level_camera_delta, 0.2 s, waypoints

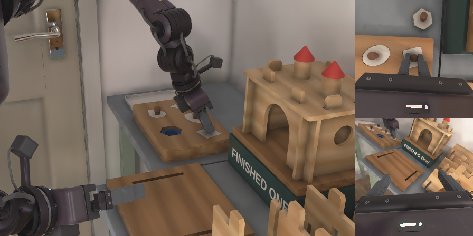R -98 442 644, 62 30 73, 77 -43 -48, 110. L 84 571 1142, 40 91 14, 31 1 -95, 17. Base. Camera 629, 1 43 90, 100 -1 0

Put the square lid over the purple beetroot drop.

R500500500500500500500 L500501500500500500513 B500500500
